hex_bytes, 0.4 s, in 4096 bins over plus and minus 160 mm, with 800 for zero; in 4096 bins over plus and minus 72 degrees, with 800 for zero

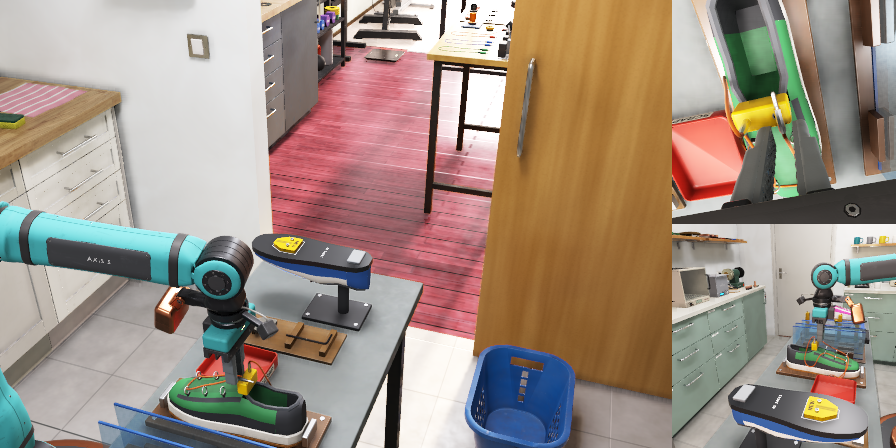R -182 859 967, 1 100 0, -34 0 -94, 16. Camera 1851, 0 50 87, 100 0 0

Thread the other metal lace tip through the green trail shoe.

7F07F9813800800800DB5
